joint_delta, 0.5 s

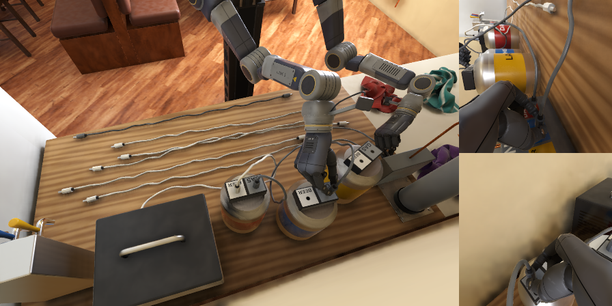R joints -24 66 18 50 -38 -65 83, 774 -76 232, 56 38 -73, 52 -85 -5, 3, tips 13 34 124, 16 59 125, 6 45 63, -10 43 55, -22 42 51. L joints 23 45 -2 52 55 -77 -132, 673 275 58, 71 -3 -70, 4 100 0, 4, tips 18 -33 124, 16 -59 126, 7 -46 63, -10 -43 55, -22 -42 51. Torso joints 566. Base. Camera 908 -370 736, -50 15 -85, 29 96 0

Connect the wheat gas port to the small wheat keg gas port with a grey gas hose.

R501486495500493514506497t505531486i506471485m500500500r500500500l501499501 L500523500454509498472496t500485495i502515495m500500500r500500500l500500500 B500500500
